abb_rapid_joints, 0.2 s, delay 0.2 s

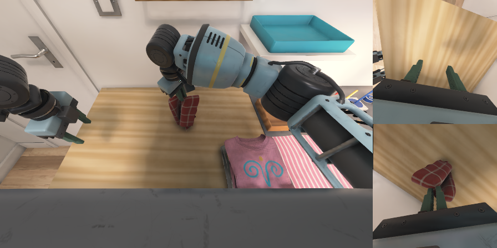R joints 108 1 -80 74 67 -104 22, 552 15 175, 20 -18 -96, -70 66 -27, 8. L joints 144 73 -120 132 89 -79 -32, 394 325 181, 14 0 -99, 99 1 14, 59. Torso joints 434. Base. Head 0 55. Camera 171 0 533, 57 0 -82, 0 -100 0
T_ROB_R: MoveAbsJ [107.7,0.9,-80.1,73.7,67.0,-103.7,22.1], vmax, fine, tool0;
T_ROB_R: g_MoveTo 8.0;
T_ROB_L: MoveAbsJ [144.0,73.0,-120.0,131.6,89.1,-79.1,-32.3], vmax, fine, tool0;
T_ROB_L: g_MoveTo 59.2;
Set_torso [433.8];
Set_base [0.0,0.0,0.0];
Set_head [0.0,55.0];

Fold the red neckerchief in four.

T_ROB_R: MoveAbsJ [108.0,0.8,-80.2,73.5,66.7,-103.2,20.6], vmax, fine, tool0;
T_ROB_R: g_MoveTo 4.6;
Set_base [-0.1,0.1,0.0];
